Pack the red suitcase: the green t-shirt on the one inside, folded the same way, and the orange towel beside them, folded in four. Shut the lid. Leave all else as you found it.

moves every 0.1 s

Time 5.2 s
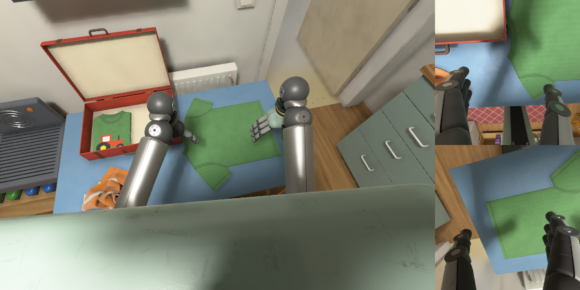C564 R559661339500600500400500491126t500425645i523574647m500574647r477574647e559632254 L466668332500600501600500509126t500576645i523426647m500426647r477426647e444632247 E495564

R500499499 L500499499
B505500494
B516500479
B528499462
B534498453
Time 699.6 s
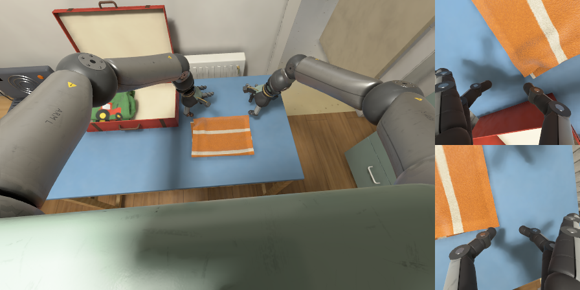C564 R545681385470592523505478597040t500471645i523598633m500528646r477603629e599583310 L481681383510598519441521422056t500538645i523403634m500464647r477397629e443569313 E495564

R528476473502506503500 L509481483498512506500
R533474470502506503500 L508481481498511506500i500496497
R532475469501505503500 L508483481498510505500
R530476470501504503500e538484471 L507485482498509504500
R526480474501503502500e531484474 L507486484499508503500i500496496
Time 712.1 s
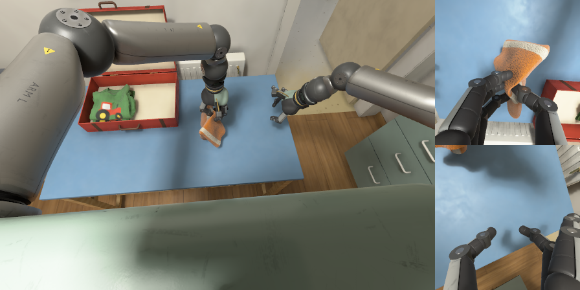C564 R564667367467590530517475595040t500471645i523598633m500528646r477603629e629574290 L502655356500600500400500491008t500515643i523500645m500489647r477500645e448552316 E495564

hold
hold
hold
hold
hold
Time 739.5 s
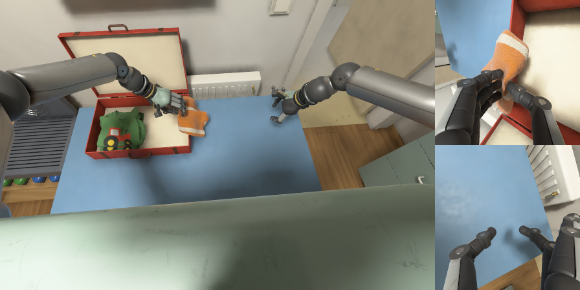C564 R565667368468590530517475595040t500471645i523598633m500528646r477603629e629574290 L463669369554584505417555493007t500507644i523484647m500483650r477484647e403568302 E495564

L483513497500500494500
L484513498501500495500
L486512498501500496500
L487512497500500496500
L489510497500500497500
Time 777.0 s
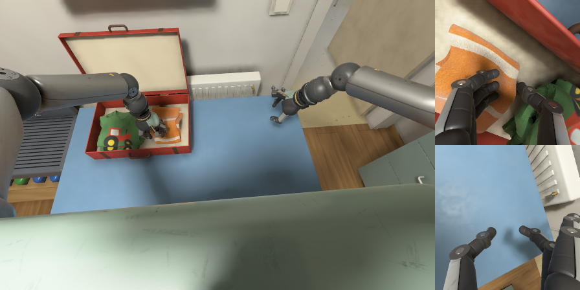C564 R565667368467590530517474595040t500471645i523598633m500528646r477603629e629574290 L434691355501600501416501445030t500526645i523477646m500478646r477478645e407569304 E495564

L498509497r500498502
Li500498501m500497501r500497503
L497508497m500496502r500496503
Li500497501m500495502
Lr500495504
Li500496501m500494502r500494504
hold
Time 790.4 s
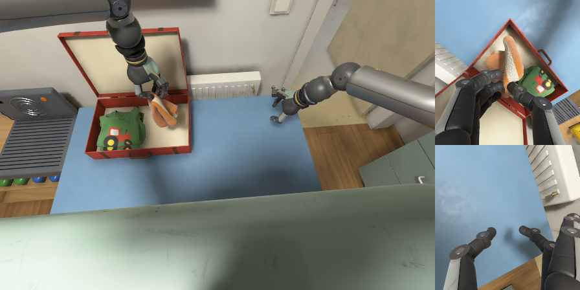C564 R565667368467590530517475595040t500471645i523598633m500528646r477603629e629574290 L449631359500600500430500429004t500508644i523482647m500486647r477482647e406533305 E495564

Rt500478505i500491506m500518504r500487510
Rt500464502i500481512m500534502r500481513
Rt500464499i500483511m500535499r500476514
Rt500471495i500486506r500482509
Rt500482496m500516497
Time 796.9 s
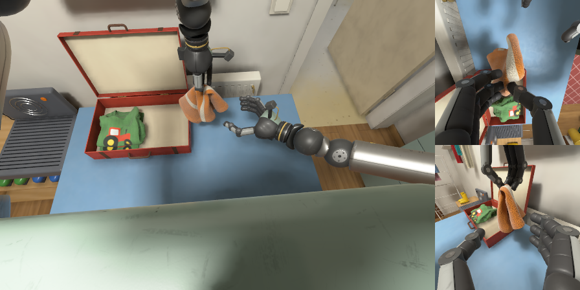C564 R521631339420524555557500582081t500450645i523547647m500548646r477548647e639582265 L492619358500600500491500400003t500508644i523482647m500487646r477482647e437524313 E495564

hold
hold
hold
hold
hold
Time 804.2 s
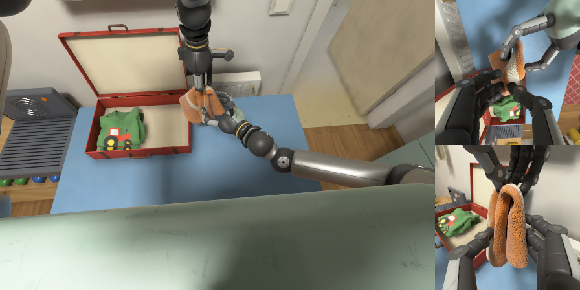C564 R500637353436519575573484567034t500468645i523532647m500519647r477521647e615607274 L492619358500600500491500400003t500508644i523482647m500487646r477482647e437525313 E495564

Ri500506500
Ri500506500
Ri500506499
R499500499502501498500
R499500499505501495500
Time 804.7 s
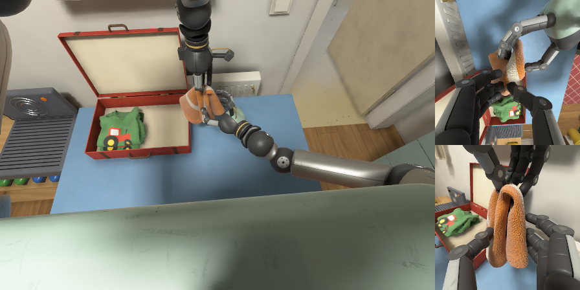C564 R500638353437519575573482566034t500468645i523540647m500519647r477521647e615608273 L492619358500600500491500400003t500508644i523482647m500487646r477482647e437525313 E495564

R498501498506502494500e494503503
R498501498507503493500
R498501498508503492500
R499501499509503491500
R499501499510503490500
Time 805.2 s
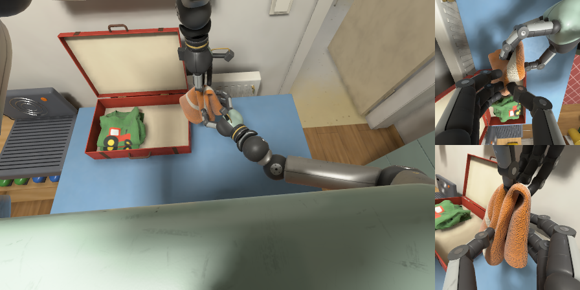C564 R499638353443517580572463559034t500468645i523541646m500519647r477521647e611611273 L492619358500600500491500400003t500508644i523482647m500487646r477482647e437525313 E495564

R499501499510503490500
R498501499510504490500
R498501499509504491500
R498501498508503492500
R499501498508502492500
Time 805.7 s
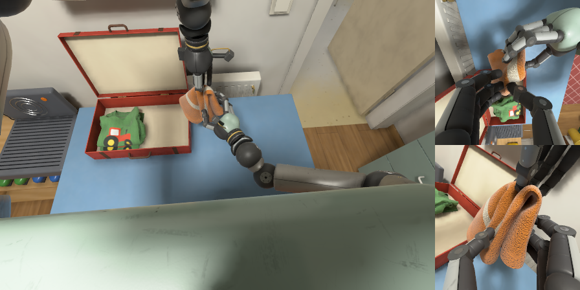C564 R499639353450511586567442546034t500468645i523541646m500519647r477521647e606615272 L492619358500600500491500400003t500508644i523482647m500487646r477482647e437525313 E495564

R499501498507502493500
R499500499505502495500
R499499499503502497500
hold
hold
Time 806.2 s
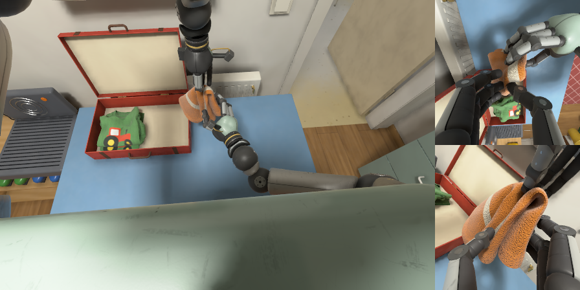C564 R499640353454508588563433539034t500468645i523541646m500519647r477521647e603618271 L492619358500600500491500400003t500508644i523482647m500487646r477482647e437525313 E495564

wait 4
R500499499
Rt500506500i500495500m500495500r500496500
Rt500508501i500493500m500491497
Rt500511499i500493500
Rt500511499i500495500m500491497
Rt500512498m500492497
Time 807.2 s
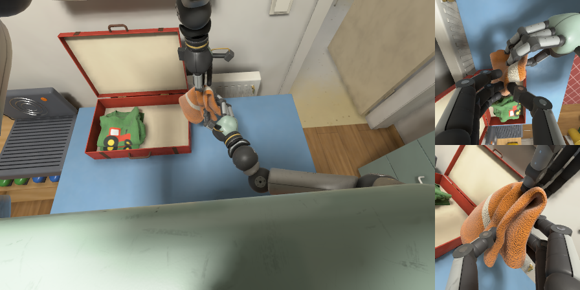C564 R499640353454508588563433539017t500477645i523534647m500511644r477517647e603617271 L492619358500600500491500400004t500508644i523482647m500487646r477482647e437525313 E495564

Rt500511498
Rt500511498m500493498
Rt500511498
Rt500511497
Rt500512497m500492497
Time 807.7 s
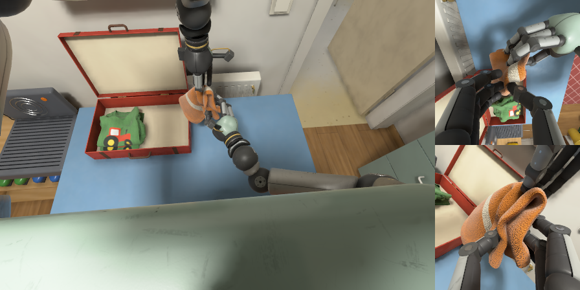C564 R499640353454508588563433539008t500485645i523533647m500511645r477517647e603617271 L492619358500600500491500400004t500508644i523482647m500487646r477482647e437525313 E495564

Rt500512496
Rt500513496
Rt500513495m500492497
hold
Rm500492497
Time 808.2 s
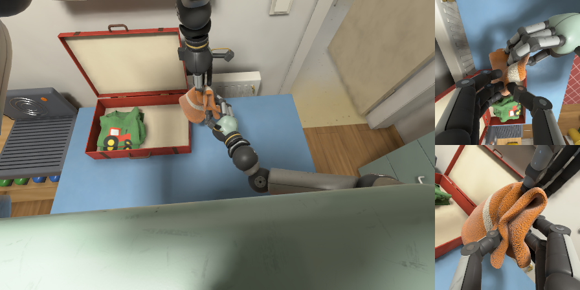C564 R499640353454508588563433539008t500487645i523533647m500513645r477517647e603618271 L492619358500600500491500400004t500508644i523482647m500487646r477482647e437525313 E495564

hold
Rm500492497
hold
hold
Rm500492497
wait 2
Rm500493498 Lt500509501i500503500m500498500r500503499
Lt500514501i500499500m500494501r500499500
Lt500519501i500496500m500489500r500495500
Lt500516500i500492500m500488500r500491500
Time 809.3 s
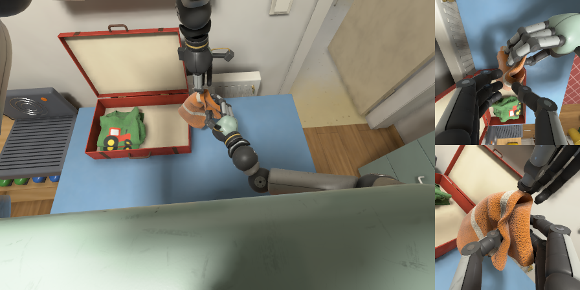C564 R499640353454508588563433539008t500489645i523533647m500515645r477517647e603617271 L492619358500600500491500400019t500519645i523482647m500482647r477482647e437525313 E495564

Lt500512500i500489500m500489500r500489500
Lt500508500i500490500m500491500r500490500
Lr500494500
hold
hold
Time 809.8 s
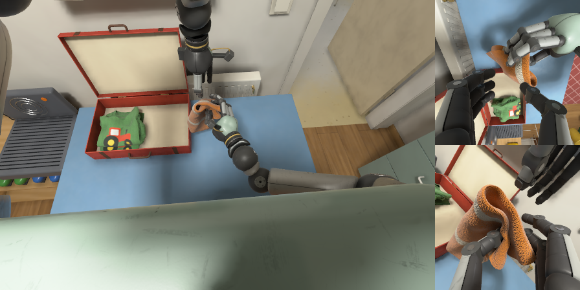C564 R499640353454508588563433539008t500489645i523533647m500515645r477517647e603618271 L492619358500600500491500400044t500531645i523470647m500470647r477470647e437525313 E495564

hold
hold
hold
hold
hold
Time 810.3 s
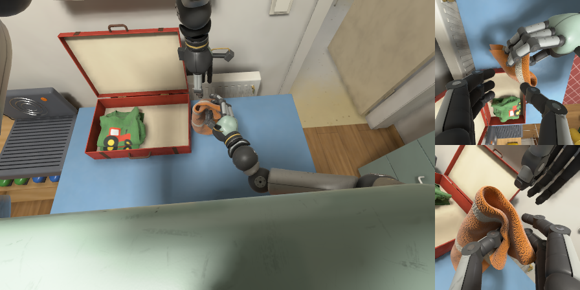C564 R499640353454508588563433539008t500489645i523533647m500515645r477517647e603618271 L492619358500600500491500400045t500532645i523469647m500469647r477470647e437525313 E495564

hold
hold
hold
hold
hold
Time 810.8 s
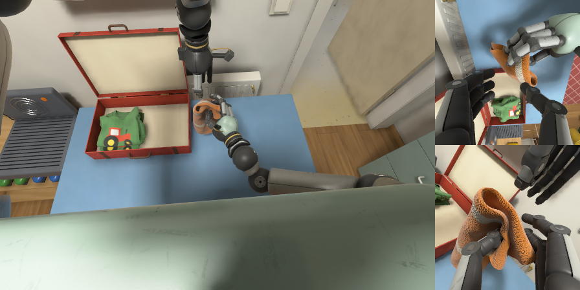C564 R499640353454508588563433539008t500489645i523533647m500515645r477517647e603617271 L492619358500600500491500400045t500532645i523469647m500469647r477470647e437525313 E495564

hold
R500499499500499499500 L498495499
R500498499499499499500 L497492499
L496490499
R500498499499500499500 L495489498
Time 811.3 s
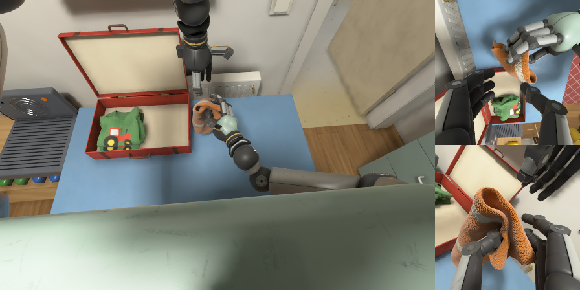C564 R499640353453510588562433541008t500489645i523533647m500515645r477517647e604617271 L491617358500600500491500400045t500532645i523469647m500469647r477470647e437523313 E495564

R501497499498499498500 L494489499
R501497498498499498500 L493489499
R501497499498499498500 L493489499e497492497
R501497499498500498500 L492489499e498489496
R502496499498500498500 L491488499e497487495
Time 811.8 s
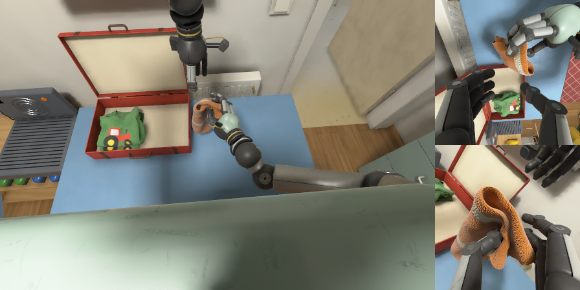C564 R500638353453514587559432543008t500489645i523533647m500515645r477517647e606615272 L488611358500600500491500400045t500532645i523469647m500469647r477470647e434519311 E495564

R501497498498499498500 L490488498e496488495
R501496499498499498500 L488489498e495491496
R502496499498499497500 L488490499
R502496499498499497500 L488491499
R502496499498499497500 L487492499
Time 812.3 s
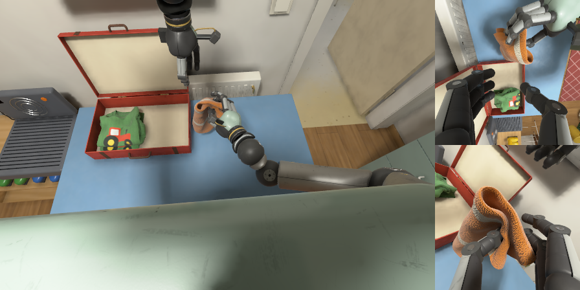C564 R501637353452520586556431547008t500489645i523533647m500515645r477517647e608613273 L483606358500600500491500400045t500532645i523469647m500469647r477470647e430514309 E495564

R502495499496499496500 L485492498500500499500
R502495499494498494500e509487512 L484492498
R502494499492497492500 L481493497500500498500
R502493500491497491500 L479494496
R503493500491497491500 L477494495500500498500
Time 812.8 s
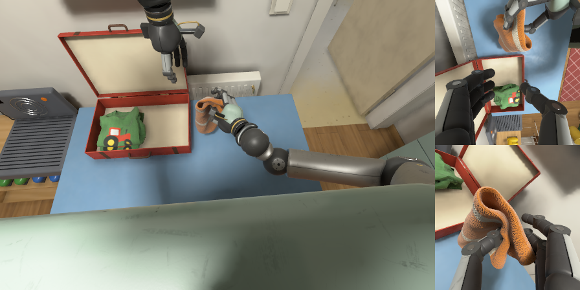C564 R503635353452533581547431555008t500489645i523533647m500515645r477517647e613607279 L474602358502600500492500400045t500532645i523469647m500469647r477470647e421512306 E495564

R503492500491496491500 L476494494500500498500
R503492500491496491500 L475494494500500498500e479497490
R503492500491497491500 L474494494500500498500e479497489
R502493499491497491500 L474496493499500498500e480499489
R501494500491496490500e493485524 L474497493499500498500
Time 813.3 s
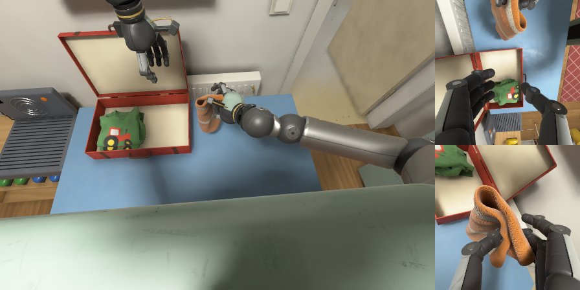C564 R504632353455553572532435569008t500489645i523533647m500515645r477517647e616598286 L461599355506600500491500400045t500532645i523469647m500469647r477470647e408511299 E495564

R501495500491496490500e486484530 L476497494500500498500
R501495501491497490500e479487531 L476498494
R501496500491497490500e473492530 L477500494
R500496500490497491500 L478500494
R500497500490497491500 L479501494
